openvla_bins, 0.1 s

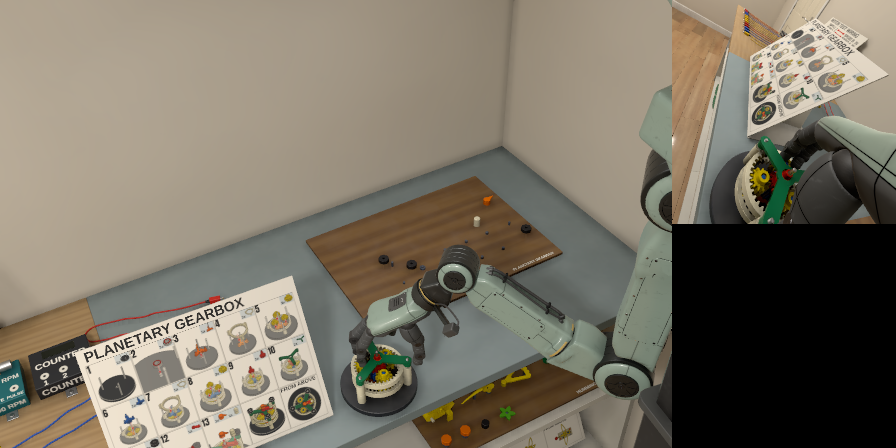R 108 266 1516, 5 76 65, -99 -3 11, 89, tips 20 2 149, 32 109 150, 9 110 150, -13 49 79. Base. Camera 1271, -8 -77 -64

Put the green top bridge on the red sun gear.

129 127 129 128 128 128 195 128 128 128 128 128 128 128 128 128 128 128 128 128 128 128
